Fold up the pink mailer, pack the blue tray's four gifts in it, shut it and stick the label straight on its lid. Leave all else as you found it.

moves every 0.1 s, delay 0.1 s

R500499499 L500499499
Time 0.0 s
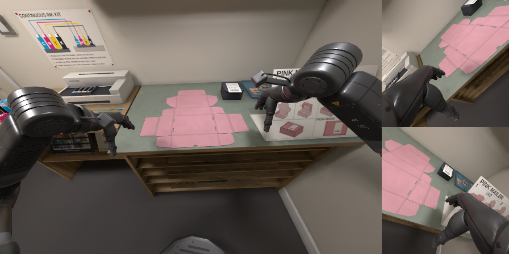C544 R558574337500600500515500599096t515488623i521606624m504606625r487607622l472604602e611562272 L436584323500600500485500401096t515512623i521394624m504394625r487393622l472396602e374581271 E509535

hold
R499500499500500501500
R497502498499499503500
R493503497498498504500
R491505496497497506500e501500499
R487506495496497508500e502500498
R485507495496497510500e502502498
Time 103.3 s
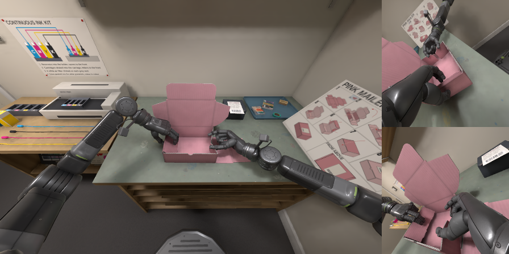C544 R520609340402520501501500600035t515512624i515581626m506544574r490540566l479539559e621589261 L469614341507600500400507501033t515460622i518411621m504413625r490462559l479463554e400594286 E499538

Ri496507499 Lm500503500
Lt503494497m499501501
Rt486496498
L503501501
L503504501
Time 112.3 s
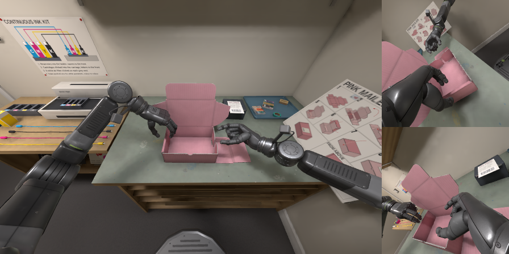C545 R528596337402521500501501600034t515513625i515581626m506544574r490540566l479539559e627577255 L469600340507600500400507501040t515480625i521425626m504425626r491462558l479462554e400588290 E499538

hold
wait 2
Rt500499500i500502500
Rt500493501i500508501
Rt500484500i500517500
Rt500479499i500519499
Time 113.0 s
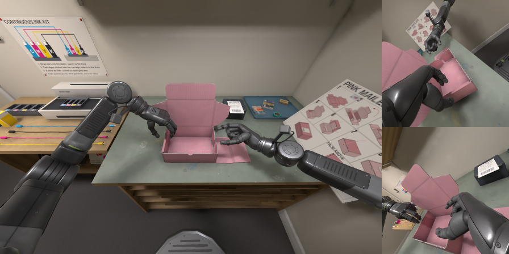C545 R528596337402521501501502600041t514509625i515586626m506544574r490540566l479539559e627577255 L469600340507600500400507501040t515480625i521425626m504425626r491462558l479462554e399588289 E499538

Rt501482497i501516497
Rt501490498
Ri500504499
Rt500499500
hold
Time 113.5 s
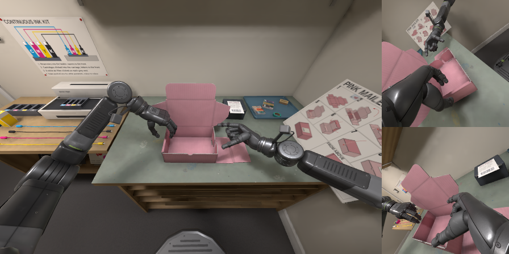C545 R528596337402521501501502600071t515488623i515606623m506544574r490540566l479539559e627577255 L469600340507600500400507501040t515480625i521425626m504425626r491462558l479462554e399588289 E499538

Ri500496501
R499500500504497498500t500505501i500489502 L511499498500500501500
R499501500509493495500t500511501i500487501 L529500498500500503500
R499502499513491493500t500511501i500486495 L542502498500500505500
R499502499514490493500t500511499i500488489 L546504497501500505500
R497501499515489493500t500510494i501487483 L535515497501500503500
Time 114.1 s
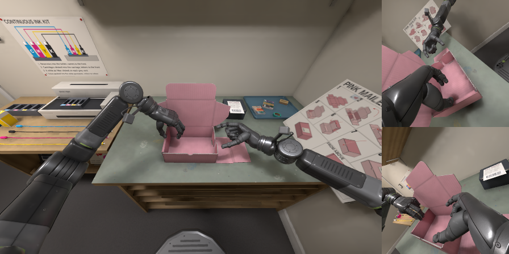C545 R528597337404527495493491599054t515498624i515591624m506544574r490540566l479539559e626581255 L479601339503600499400503501040t515480625i521425626m504425626r491462558l479462554e406587294 E499538

R497501499515489493500t500512487i501489488 L516531498
R496501498515490492500t500511484i500496493 L503543499500500500500
R496501498514490492500t500510488i500497499e494505507 L499545499
R497500498514489492500t499502500i500496499e494504509 L499538499
R498501499514489493500t500507502i502489497m500500498r500501498l500500499 L499525499
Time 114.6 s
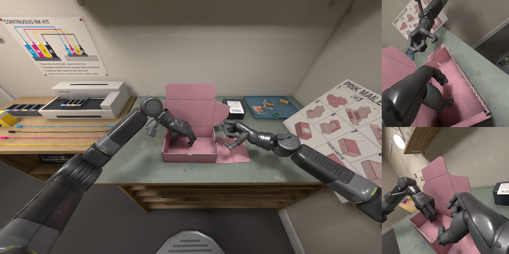C545 R527599336410542487471468590029t516515609i516576608m506544574r490540566l479539559e622588257 L488617339500600500400500501040t515480625i521425626m504425626r491462558l479462554e412594293 E499538

R498501499515490493500t501502498i500499500m500500501r500501500l500500501 L499516499
R497501498515490493500t501501496m500500501r500500501l500500501 L499513499
R497502498514490492500t500498496 L498515499i501499500m499499500
R497502499514489492500t500501498i500501500 L498515499
R497502501514489493500i500501500 Lt499498500i501498500m499498500
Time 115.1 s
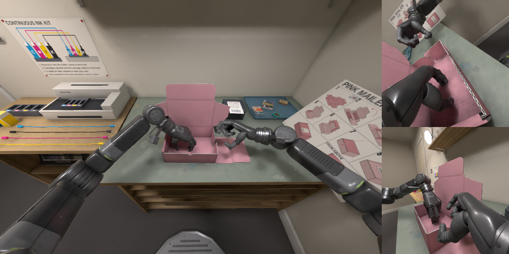C544 R527601336420557483450451572025t516518607i516573608m506544574r490540566l479539560e618591263 L489623340500600501400500501040t515481624i521426625m504426625r491462558l479462554e412597292 E499538

R497502500514490493500t500501500 Li501497500m499498500
R497501500514490492500e496497510 Lt499497501i501497501m500497500
R497501499514489492500 Lt498497501i501497502
R497502500514489493500
R497502500514490493500 Lt499500499i499500500m501502500
